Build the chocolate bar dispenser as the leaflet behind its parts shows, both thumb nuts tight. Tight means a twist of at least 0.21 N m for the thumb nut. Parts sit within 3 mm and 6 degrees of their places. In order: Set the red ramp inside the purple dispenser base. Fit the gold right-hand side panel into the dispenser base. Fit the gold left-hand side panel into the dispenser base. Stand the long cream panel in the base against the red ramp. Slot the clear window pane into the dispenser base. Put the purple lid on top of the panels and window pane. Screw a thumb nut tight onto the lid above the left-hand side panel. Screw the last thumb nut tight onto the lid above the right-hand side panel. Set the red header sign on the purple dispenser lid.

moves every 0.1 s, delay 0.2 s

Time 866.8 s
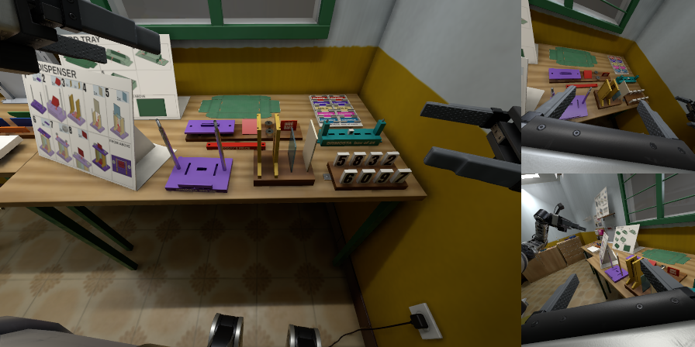C549 R554540303411507545546504589110e605585226 L458522320549550571587476456110e372524250

hold
R500497500 L500497500
R500490500e500491500 L500490500e500490500
R500482500e500482500 L500482500e500482500
R500477500e501478500 L500478500e500477499
R500477500e501478501 L500477500e500476499
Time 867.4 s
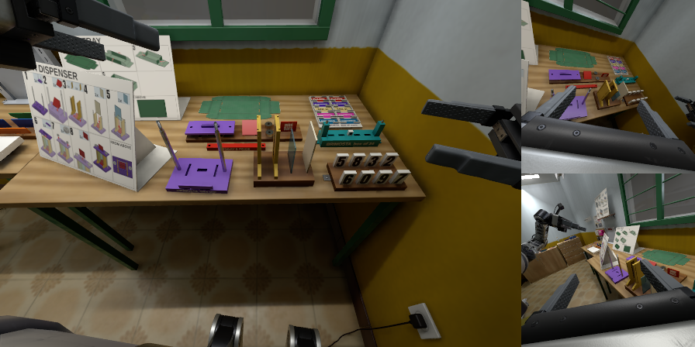C549 R554539303411507545546504589110e606585226 L458522320549550571587476456110e372523250

R500480500e499480499 L500480500e500480500
R500488500e497485497 L500487500e500489502
R500496500
hold
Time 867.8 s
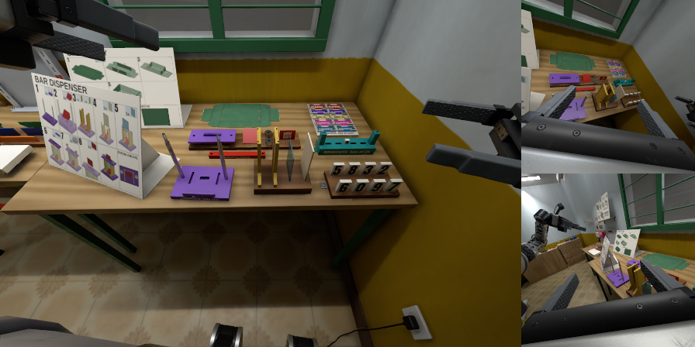C549 R554540303411507545546504589110e605585226 L458522320549550571587476456110e372524250

hold
hold
hold
B500500501
B500500507
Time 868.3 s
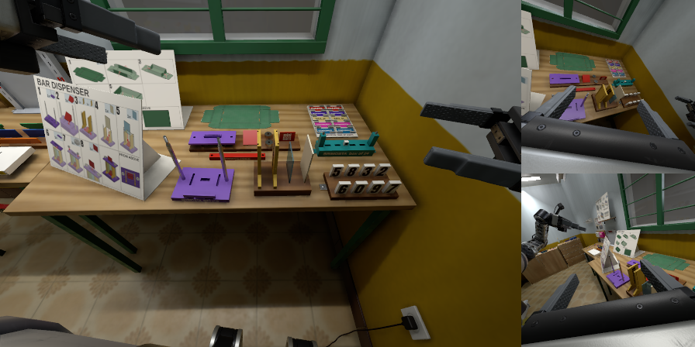C549 R554540303411507545546504589110e605586226 L458522320549550571587476456110e372524250

B501500517
B501500528
L499500500 B501500537
R499500500 B502500546
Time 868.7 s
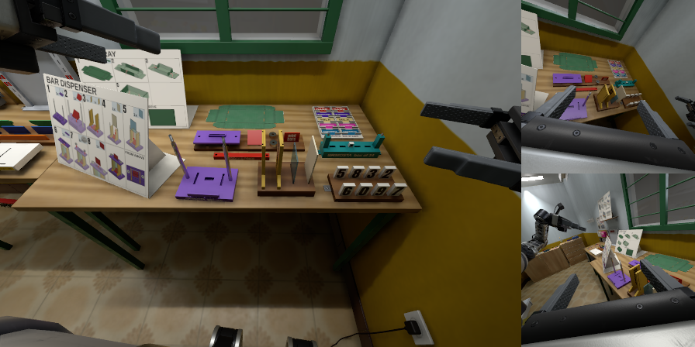C549 R554540303411507545546504589110e605585226 L458522320549550571587476456110e372524250

B502500554
B502500561
B503500567
L499500499 B503500572
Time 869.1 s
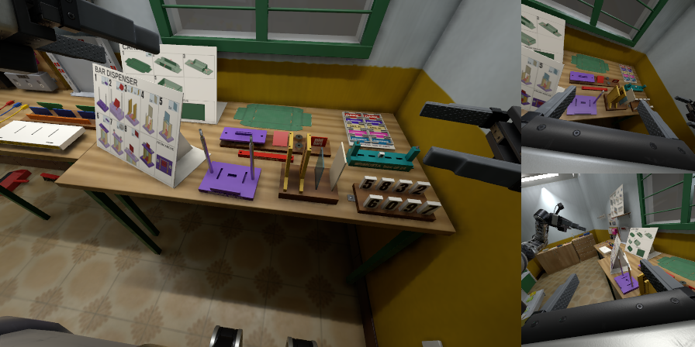C549 R553540303411507545545504589110e605585223 L458522320549550571587476456110e373525253

R500500501 B503500575
B503501578
L500500500 B503501579
R499500500 B503500579
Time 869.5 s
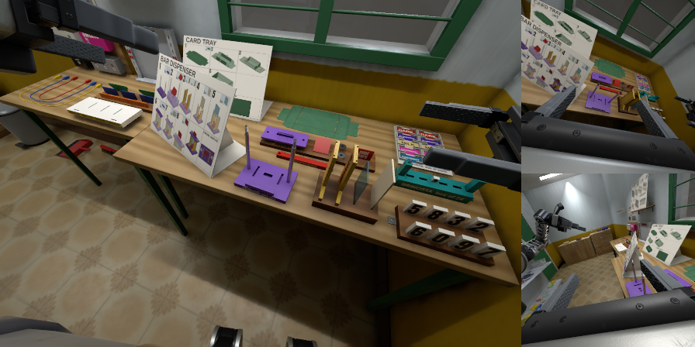C549 R553540304411507545545504589110e605585226 L457522319550550571587476456110e372526251

B503500577
B502500574
B502500570
B502500565
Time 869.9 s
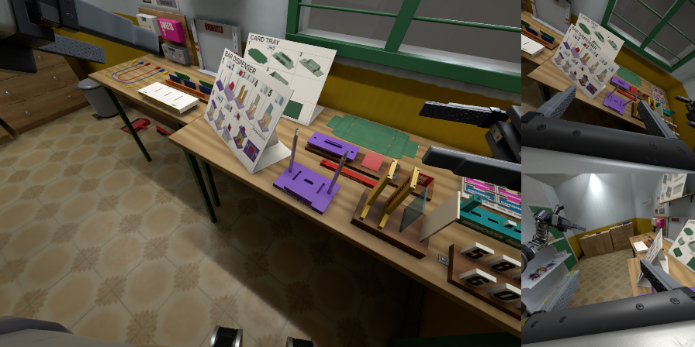C549 R553540304411507545545504589110e605585223 L457522320550550571587476456110e373526254

R501500500 B503500558
R501500500 B502500551
B502500543
B501500534
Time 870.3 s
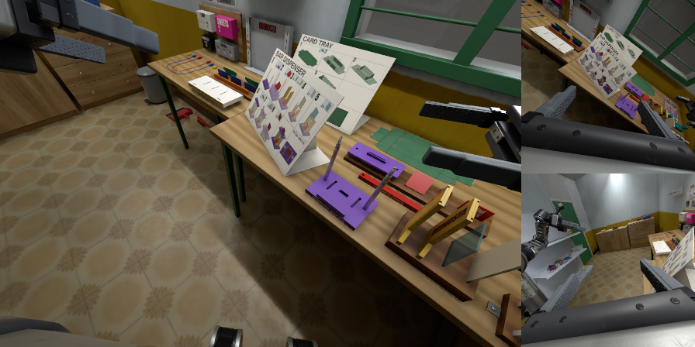C549 R553540304411507545545504589110e605585226 L457522320550550571587476456110e372525251

L501500500 B501500524
R501500500 B501500514
R501500499 L501500501 B502500505
L501500501 B512500500
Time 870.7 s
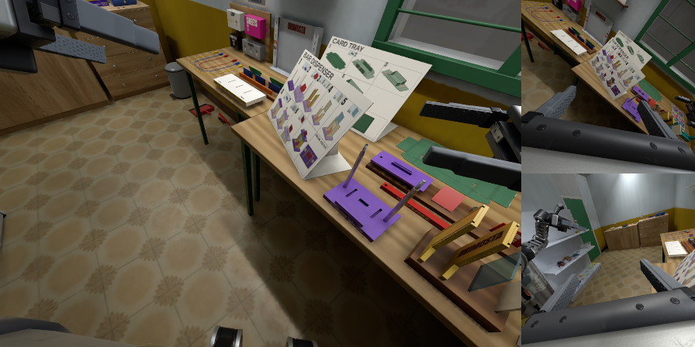C549 R553540304411507545545504589110e605585226 L458522320549550571587476456110e372525251

B528500499
B542500500
B547500500
B543500500
